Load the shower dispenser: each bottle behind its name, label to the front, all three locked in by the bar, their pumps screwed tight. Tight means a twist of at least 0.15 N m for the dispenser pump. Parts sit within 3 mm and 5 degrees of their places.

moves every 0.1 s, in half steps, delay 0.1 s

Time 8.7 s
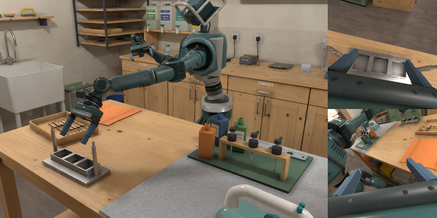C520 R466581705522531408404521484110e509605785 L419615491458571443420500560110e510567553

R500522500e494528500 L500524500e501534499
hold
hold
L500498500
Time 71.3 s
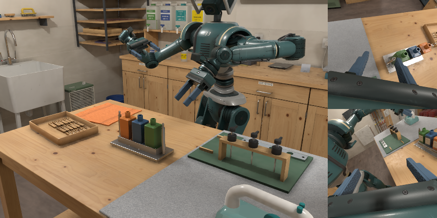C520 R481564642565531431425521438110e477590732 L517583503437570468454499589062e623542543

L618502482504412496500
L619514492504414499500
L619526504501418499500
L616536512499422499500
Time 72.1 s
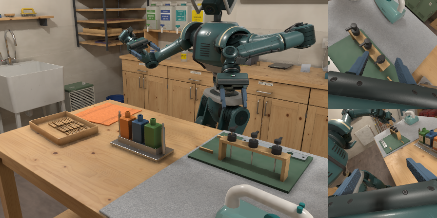C520 R481564642565531431425521438110e477590732 L565591503504572430400499493062e634533553

L598560537493440496500e493506493
L596562538493442496500e488506490
L594564541493446493500e483508485
L586566539493450493500e484512483
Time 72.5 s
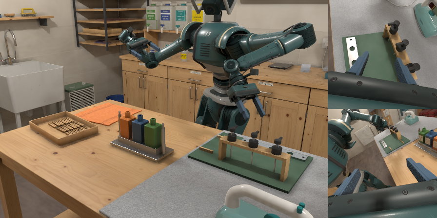C520 R481564642565531431424521438110e477590732 L586602510535568435413499451062e633534552

L577568538495456494500e482518481
L560564532496464496500
L543558525496474496500
L525548515499484496500
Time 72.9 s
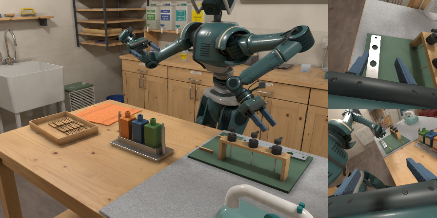C520 R481564642565531431424521438110e477590732 L602616517557563447433499426062e630537549

L511534506
L503518503
hold
L500502500
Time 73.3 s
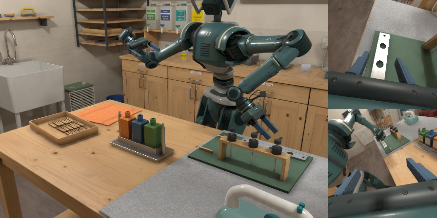C520 R481564642565531431424521438110e477590732 L605624519562561451438499422062e626540545

hold
hold
L500508500
L501518499
L503534494499500501500
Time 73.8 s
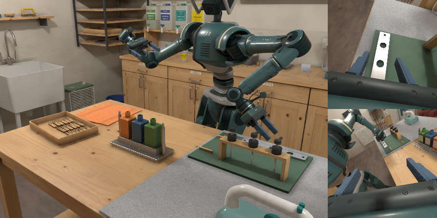C520 R481564642565531431424521438110e477590732 L605625519562562451438500422062e626540545

L506548492
L504550493
L504540496
L503526497
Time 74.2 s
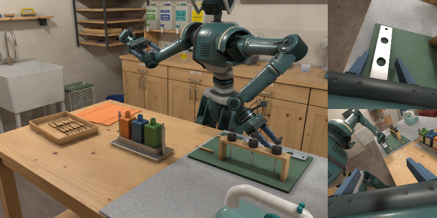C520 R481564642565531431424521438110e477590732 L606634518561561450438499422062e622544542

L501512499
L500504500
L499502501500500500468
hold
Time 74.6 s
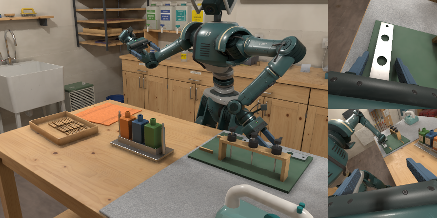C520 R481564642565531431424521438110e477590732 L606637518561561450438499422062e620545541

L500500500
hold
hold
hold
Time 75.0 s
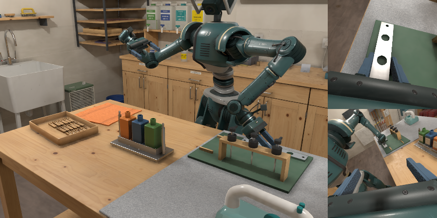C520 R481564642565531431424521438110e477590732 L606637518561561450438499422039e620546541

hold
L500492500
L500480500
L500462500
L500446500
L500448500
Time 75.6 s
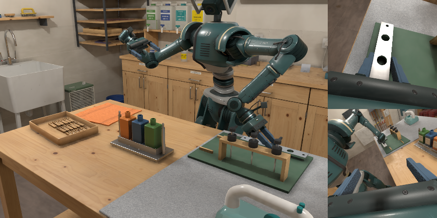C520 R481564642565531431424521438110e477590732 L606633518561562450438499422039e622543542

L500460500
L500478500
L500490500
hold
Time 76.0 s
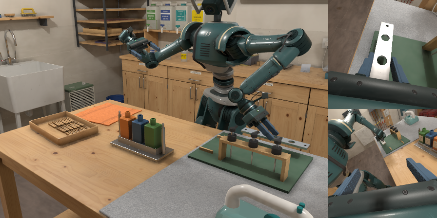C520 R481564642565531431425521438110e477590732 L606625518561562451438499422039e626539546

hold
L499488499
L494476497500502500500
L483458494500506500500
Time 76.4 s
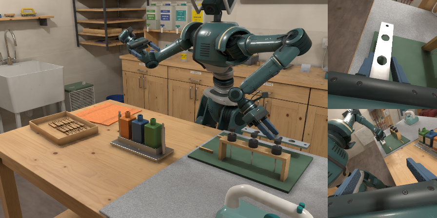C520 R481564642565531431424521438110e477590732 L606624518561562450438499422039e627538546

L466444488500512500500e519492515
L445434480500518500500
L431432474500524500500
L419434469499530499500
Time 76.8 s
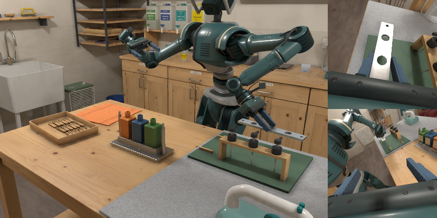C520 R481564642565531431424521438110e477590732 L600613515557562446432499427039e630537548

L410436469499534499500
L405438469500538500500
L403440470500540500500
L399444474499544501500
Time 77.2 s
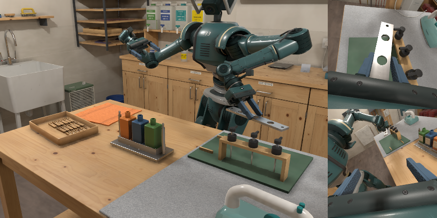C520 R481564642565531431424521438110e477590732 L581599509543562434416499445039e628538547

L396448477497548500500
L392450481497552500500
L389456487500558500500
L387460491500562500500
